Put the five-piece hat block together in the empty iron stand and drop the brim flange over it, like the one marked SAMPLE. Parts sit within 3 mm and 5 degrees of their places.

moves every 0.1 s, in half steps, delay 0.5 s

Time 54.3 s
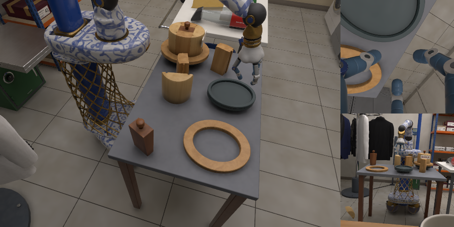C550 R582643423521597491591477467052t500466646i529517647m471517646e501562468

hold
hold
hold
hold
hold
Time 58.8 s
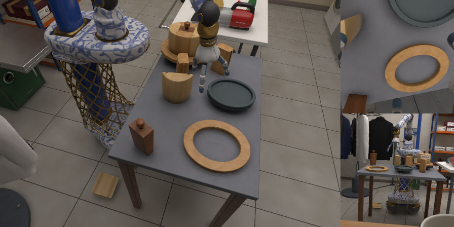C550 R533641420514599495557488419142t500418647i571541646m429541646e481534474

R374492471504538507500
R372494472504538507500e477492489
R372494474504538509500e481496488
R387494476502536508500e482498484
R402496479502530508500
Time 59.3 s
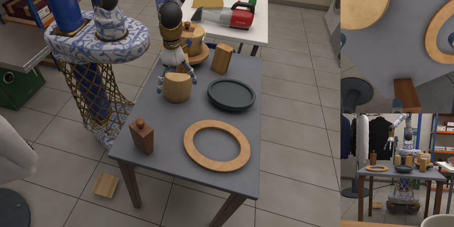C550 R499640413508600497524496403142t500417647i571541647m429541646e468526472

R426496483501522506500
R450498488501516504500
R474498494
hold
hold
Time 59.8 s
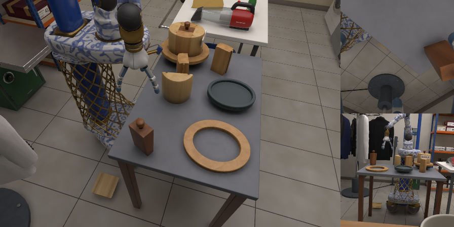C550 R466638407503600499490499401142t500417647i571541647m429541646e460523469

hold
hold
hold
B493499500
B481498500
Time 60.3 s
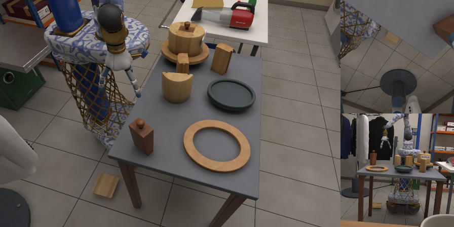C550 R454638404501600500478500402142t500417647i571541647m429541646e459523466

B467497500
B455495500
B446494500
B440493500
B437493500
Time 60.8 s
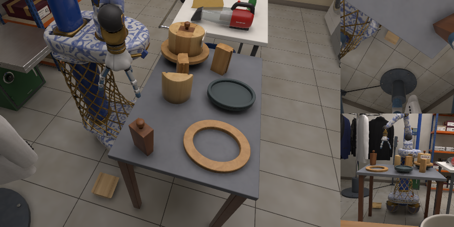C550 R453638405500600500478500402142t500417647i571541647m429541646e458523466

B438494500
B443494500
B451494500
B461496500
B474498500
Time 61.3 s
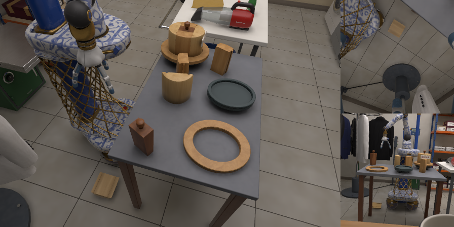C550 R426638410500600500478500402142t500417647i571541647m429541646e434523471

B487499500
hold
hold
hold
hold
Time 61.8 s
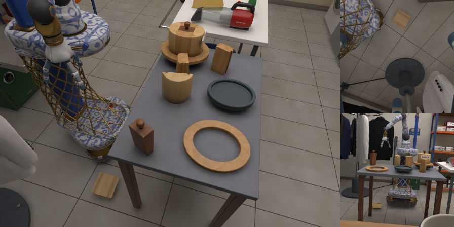C550 R400638414500600500478500402142t500417647i571541647m429541646e406523476

hold
hold
R500502500
R500508500e500508500
R500516500e500516500
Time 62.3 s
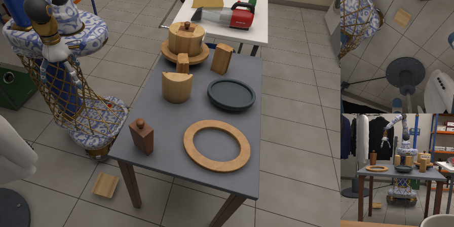C550 R399638415500600500478500402142t500417647i571541647m429541646e403523477

R500522500e499524502
R500528500e499530502
R500534500e499534502
R500540500e500540500
R500546500e501544498
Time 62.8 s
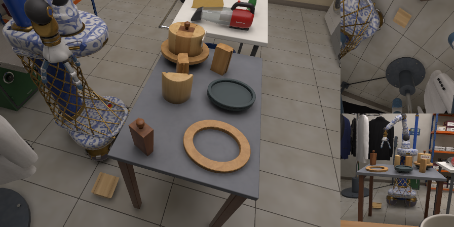C550 R399639415500600500478500402142t500417647i571541647m429541646e403524477

R500552500e503546495
R500550500e503546495
R500546500e501544498
R500542500e500542500
R500540500e500542500
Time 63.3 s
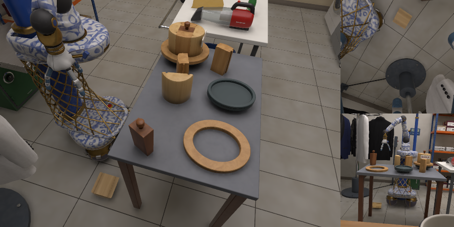C550 R399648415500600500478500402142t500417647i571541647m429541646e403532477

R500540500e500542500
R500542500e500542500
R500540500e498542500
R500540500e498542500
R500540500e500542502
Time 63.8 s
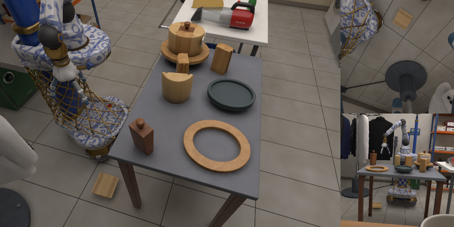C550 R399661415500600500478500402142t500417647i571541647m429541646e404544476

R500544500e500542500
R500542500e500542500
R498540500e500540502
R500538500e500540502
R500544500e500542498
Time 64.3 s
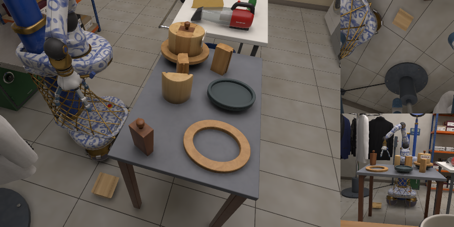C550 R399672415500600500478500402142t500417647i571541647m429541646e404555476

R500544500e500542498
R500542500e500542500
R500538500e500542502
R500538500e499542502
R500544500e500542500
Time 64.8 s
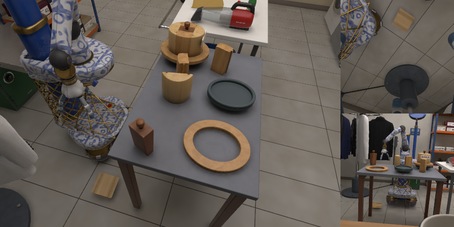C550 R399683415500600500478500402142t500417647i571541647m429541646e404567476

R500544500e500542500
R500540500e500542500
R500542500e500542500
R500540500e500542500
R500542500e500542500
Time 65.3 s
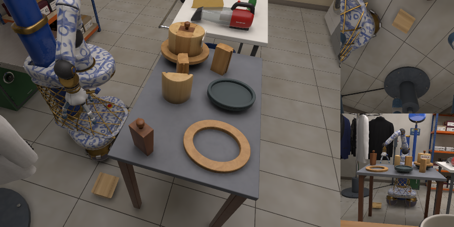C550 R399694415500600500478500402142t500417647i571541647m429541646e404578476

R500542500e500542500
R500540500e498542500
R500542500e500542500
R500542500e500542500
R500542500e500542500
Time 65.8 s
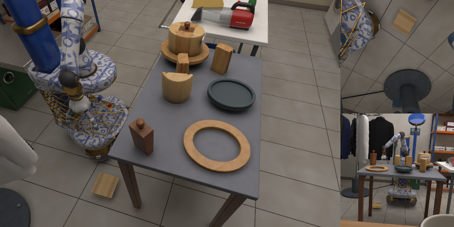C550 R399706415500600500478500402142t500417647i571541647m429541646e404589476

R500540500e500542500
R500540500e500542500
R500542500e500542500
R500542500e500542500
R500542500e500542500
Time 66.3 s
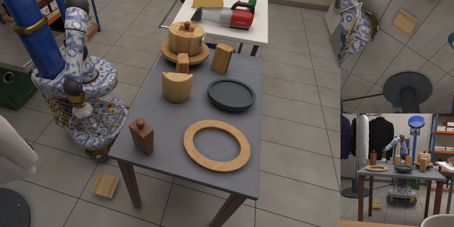C550 R399717415500600500478500402142t500417647i571541647m429541646e404600476

R500540500e500542500
R500538500e499540502
R500532500e495538505
R500524500e496532507
R500518500e499522504
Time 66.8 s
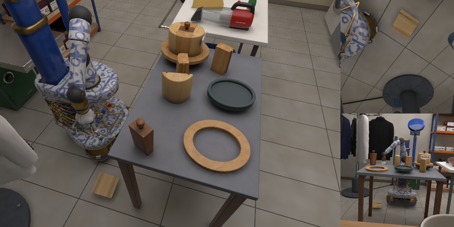C550 R399728415500600500478500402142t500417647i571541647m429541646e404611476

R500512500e500512500
hold
hold
hold
R500504500
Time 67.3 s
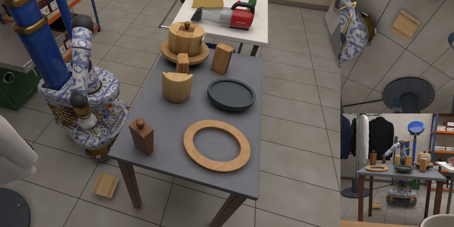C550 R399737415500600500478500402142t500417647i571541647m429541646e403622477

R500512500e502512500
R500524500e500524500
R500536500e500536500
R500544500e501542498
R500554500e505546495
R498550500e503544495
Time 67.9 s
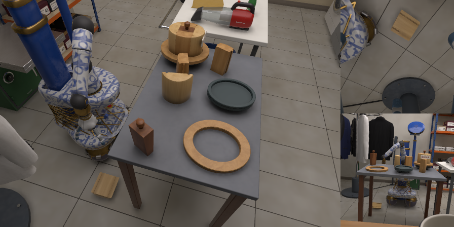C550 R399738415500600500478500402142t500417647i571541647m429541646e403623477

R500542500e500542500
R500538500e499540502
R500540500e499542502
R500544500e500542500
R500542500e500542500
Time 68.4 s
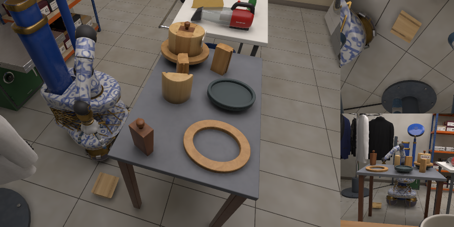C550 R399750415500600500478500402142t500417647i571541647m429541646e404632476

R500540500e500542500
R500540500e500542500
R500542500e500542500
R500540500e498542500
R500542500e500542500
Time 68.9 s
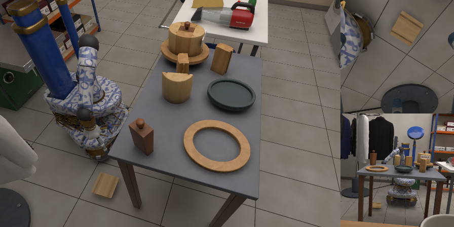C550 R399761415500600500478500402142t500417647i571541647m429541646e404644476

R500542500e500542500
R500542500e500542500
R500540500e499542502
R500532500e496540507
R500520500e496528507
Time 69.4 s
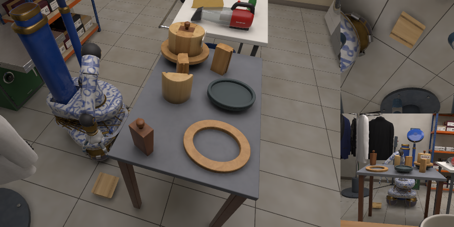C550 R399772415500600500478500402142t500417647i571541647m429541646e404655476

hold
hold
R500502500
hold
hold
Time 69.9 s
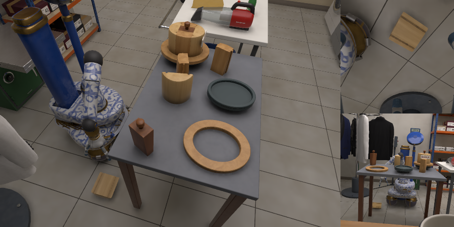C550 R399782415500600500478500402142t500417647i571541647m429541646e403666476

R498524490500500502500
R495548479501500504500
R491576465502500508500
R490594457502502510500
R488608451502502510500
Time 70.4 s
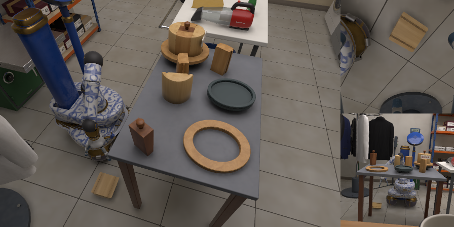C550 R399782415500600500478500402142t500417647i571541647m429541646e403667477

R486610452502500508500
R487616456502500508500
R491620463499500506500
R493620473499500504500
R495620479499500504500
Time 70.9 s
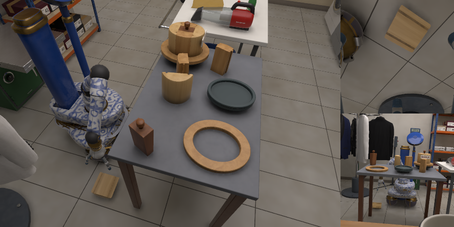C550 R397800407494600502477501403142t500417647i571541647m429541646e411678464

R497618488
R499610496e502586465
R500584498498500499500
R500558500
R500530500
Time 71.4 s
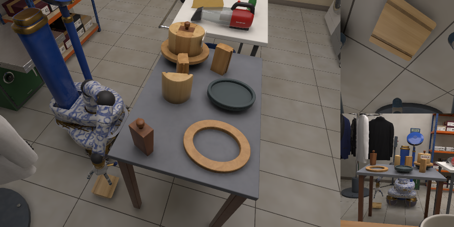C550 R394831397487599505477502403142t500417647i571541647m429541646e417703443

hold
R502500500
hold
hold
Rt500496498i504502498m496502498
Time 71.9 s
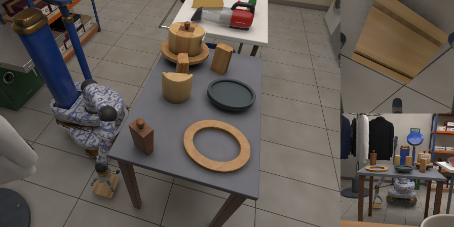C550 R394853396486599505477501403142t500417647i571541647m429541646e417723435

Rt500487492i512507493m488507493
Rt500479485i520511486m480511486
Rt500478483i520512484m480511484
Rt500486488m486508488
hold
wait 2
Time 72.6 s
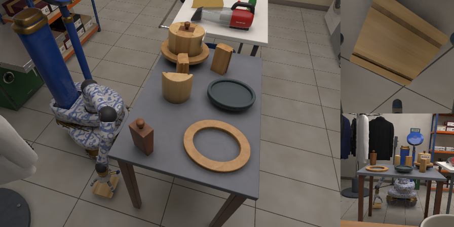C550 R394854395487599504477501403142t500412644i575543644m425544644e417724434

R496522499
R492544500
R490552500500502502500
R492546500
R494540499498500500500
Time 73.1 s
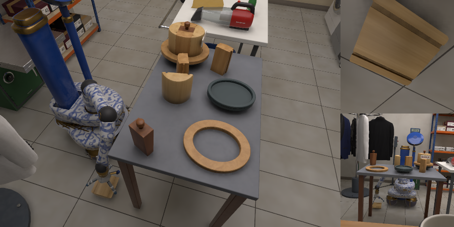C550 R394854395487599504477501403142t500391627i595555629m405555629e417724434

R494536501
R495534503
R496530501
R498518500
hold
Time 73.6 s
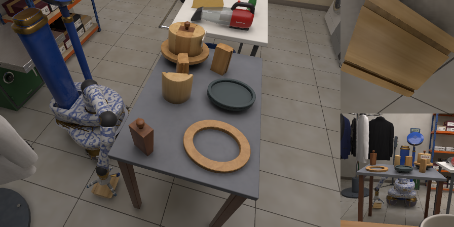C550 R392863395486599505476501403142t500391627i595555629m405555629e416733432

hold
hold
Rt500506505i494497504m506497504
Rt500511509i489494508m511494508
Rt500512509i489493508m511494508
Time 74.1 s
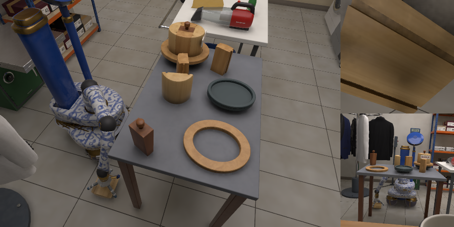C550 R391872396486599504476500403142t500391627i595555629m405555629e414740431

Rt500512509i490494508m510494508
Rt500511508i491494507m509495507
Rt500509507i489494508m511493508
Rt500510506i495497503m502499501
Rt500509504i500501499m500500499
Rt500505502i497499502m504499502
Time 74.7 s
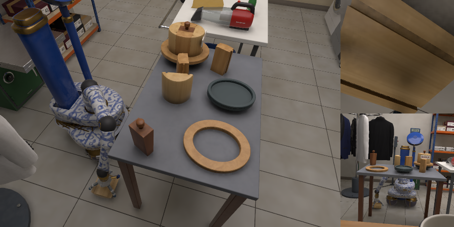C550 R391872396486599504476500403142t500401635i586550636m414550635e414739431

Rt500501499i488493506m513493507
Rt500506502i479488510m522488510
Rt500511503i474486510m526486510
Rt500512504m525488509
Ri475490509m525490509
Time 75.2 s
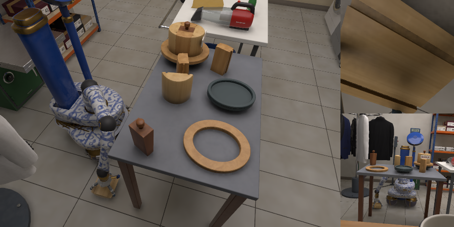C550 R391871396486599504476500403142t500415645i580546641m419546640e414739431

R500502500502502500500
R500500500502506500500
R498500500502512500500i475490508
R498500500502520500500
R496500499502532500500
R496500499500540502500i473491509
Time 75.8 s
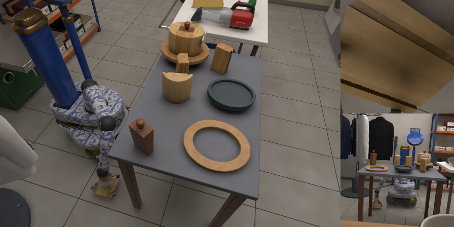C550 R391871396486599503476500403142t500417645i579543642m421543642e414739431

R496502501502548501500
R496502501502554500500
R496500501502556500500
R496502501502556500500i473492509m524491508
R496502501502556500500
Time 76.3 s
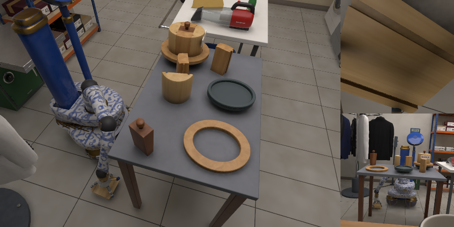C550 R391871395487599506459500409142t500417645i579543642m422543642e415740431

R497502503502556500500
R497502503500556500500i472493509m524492508
R496502501500556500500
R496502501502558500500
R499502502501558498500e496508499
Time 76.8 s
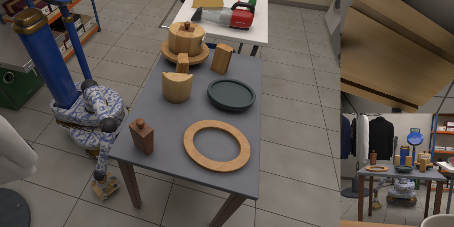C550 R391871395491599512421500438142t500418645i579543642m422543642e415743431

R499502502500556498500
R497502503500554500500t501508502i471493509
R499502504500550500500
R499502504500544500500
R499502502500534498500
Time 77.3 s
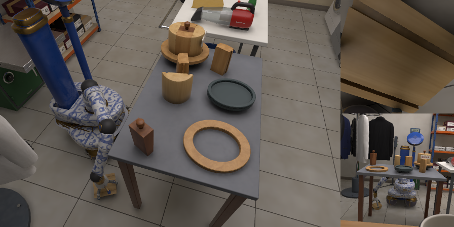C550 R390871395498599516401500485142t500418646i579543642m422544642e413745430

R499502502501524498500t501507502i470493509m524492508
R500502502502514500500
hold
Rt501506502
R500502500500502498500t501506502m525493508
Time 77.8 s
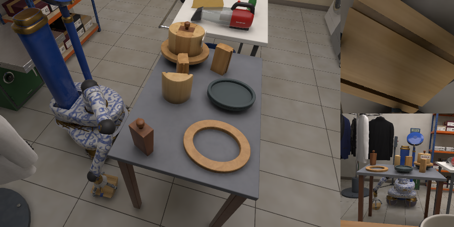C550 R390871396504599515404500528142t500419645i579544642m422544642e412746430

Rt501506502
Rt501506502i470493509
R500500502t501503501i486496506m512496505
Rt500500499i500500501m500500501
R500498500t500499499i501500499m499500499
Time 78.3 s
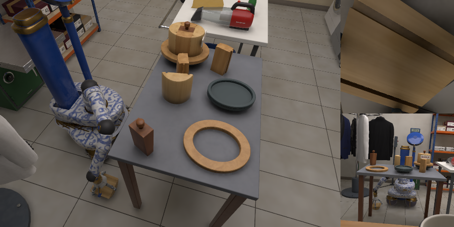C550 R390871396505599515407500536142t500419645i579544642m422544642e412746429

R500496500t500498499i500501499m499501499
R500490500t500498499i500501499m499501498
R500482500t500497499i501502498m498502498
R498468500t500488493i507505494m493505494
R496450501497500497500t500485491i508506493m492505494
R483444504490500486500t500488492i505504496m495504496
R462454511479502472500t500493496
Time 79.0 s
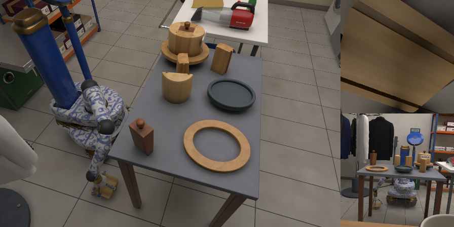C550 R390871396506599515407500536142t500417644i581545640m420545640e411745429

R447466519472502462500e377426466
R444472522469500458500
R449478519471500464500
R460484512476502471500
R475492508487502481500
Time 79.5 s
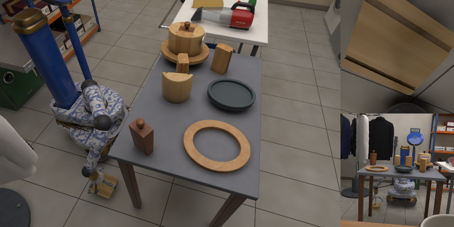C550 R387860397513599509407509536142t500401635i588551634m412550635e410734429

hold
R498500500
hold
hold
R491506504495500487500t500507505i496497503m504498503
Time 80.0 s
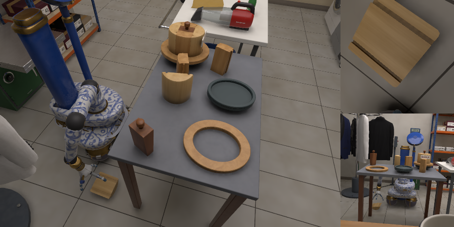C550 R376854400542589485416545530142t500399634i588551634m412551634e379723422

R482514509489500474500t500513509i491495507m509495507
R472520511487500462500t500513509i490494508m509495507
R466524512485500456500t500511507i489494508m510494508
R464524513482500453500t500509505i489494507m511494507
R466526512482500453500t500508503i490494505m511493505
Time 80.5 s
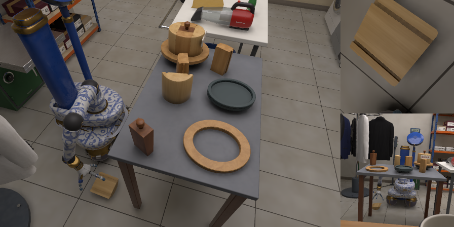C550 R375853400545588484417548530142t500399634i588551634m413551634e375723422

R470530511483502455500t500507501i491494503m511493503
R478534510485502456500t500505500i491495501m509495501
R489536507486502460500t500504500i489494500m510494500
R500540502488502468500t500504500m503498500
R508538498490502476500t500509500i497498500m503498500
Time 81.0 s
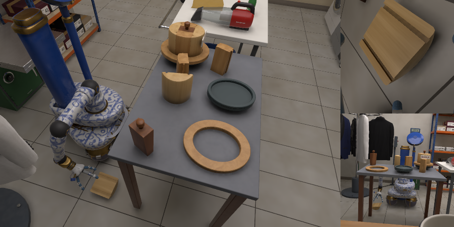C550 R368858403573564474440577521142t500417646i573542645m427542645e352740423

R508534498493502481500t500502500i498499500m502499500
R506520499t500504501i491495501m511494501
R502508501499502496500t500500499i499499500m502499500
Rt500503500i501500500
Rt500507500i495497500m505497500
